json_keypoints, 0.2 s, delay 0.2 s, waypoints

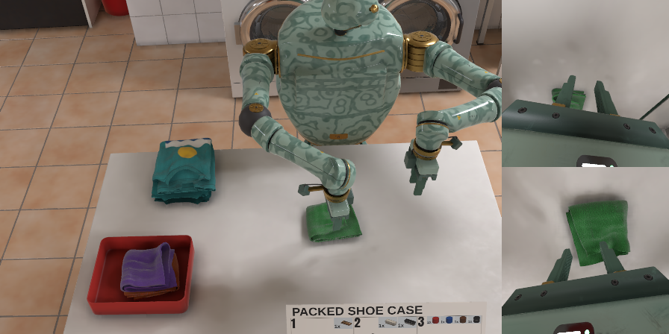R 588 -42 85, -16 -2 -99, -97 -18 16, 51. L 547 179 163, 1 -9 -100, 100 9 0, 36. Base. Camera 1751 -129 1455, -70 -8 -71, -3 100 -8
{"right": {"points": [606.6, -39.0, 203.6, 622.2, -35.4, 79.5, 553.3, -47.9, 90.8]}, "left": {"points": [545.7, 189.9, 282.3, 574.9, 181.3, 162.9, 519.5, 176.4, 162.6]}, "base": [0.0, 0.0, 0.000]}

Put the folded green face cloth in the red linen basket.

{"right": {"points": [606.7, -40.3, 188.0, 622.3, -36.0, 63.9, 553.5, -48.9, 75.0]}, "left": {"points": [545.6, 189.8, 282.2, 574.8, 181.3, 162.9, 519.5, 176.3, 162.6]}, "base": [0.0, 0.1, 0.000]}
